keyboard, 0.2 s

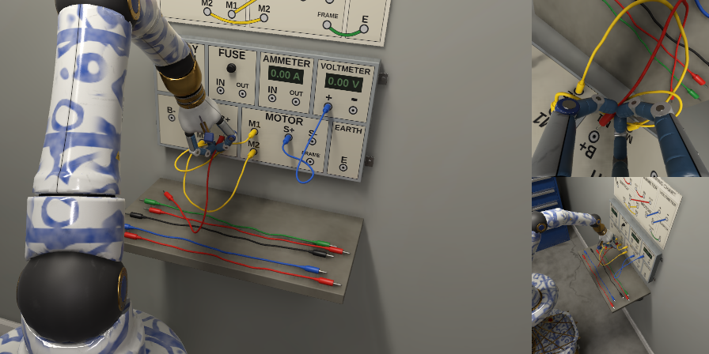R -91 479 1015, 27 90 34, -95 20 23, 2, tips 0 -13 134, 1 2 133, -10 6 132. Base. Camera 1456, 2 47 88, 100 -5 0

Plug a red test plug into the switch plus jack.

> r6 w6 x2
